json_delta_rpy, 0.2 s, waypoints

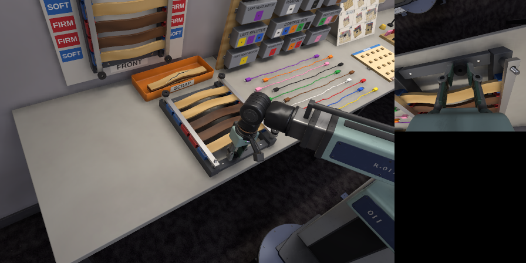R 264 -444 807, 0 0 -100, 99 -17 0, 28. Base. Camera 726 -148 1517, -43 -47 -77, -84 53 14

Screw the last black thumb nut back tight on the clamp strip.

{"arm": {"position": {"x": 13.8, "y": 3.1, "z": 60.0}, "rotation": {"roll": 0.0, "pitch": 0.0, "yaw": 4.4}, "grip": 0.00}, "base": {"forward": -0.1, "left": 0.0, "turn_left": 0.0}}
